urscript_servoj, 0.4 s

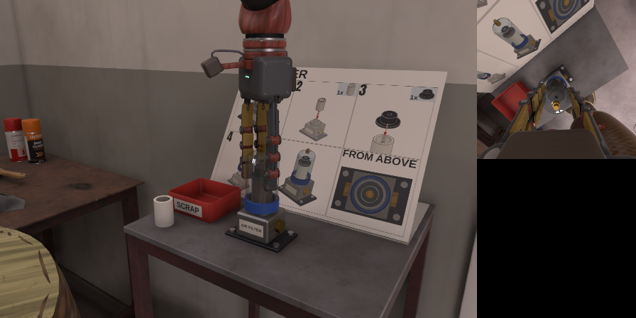R joints -14 7 31 104 0 38 29, 505 120 115, 0 0 -100, -26 -96 0, 52. Torso joints 249. Camera 154 -320 305, 54 79 -29, 82 -57 0
servoj([-0.2455, 0.1200, 0.5405, 1.8147, 0.0035, 0.6614, 0.5105])
rq_move(155)
set_torso([0.249])

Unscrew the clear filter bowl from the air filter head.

servoj([-0.2471, 0.1176, 0.5427, 1.8138, -0.0010, 0.6600, -0.3875])
rq_move(174)
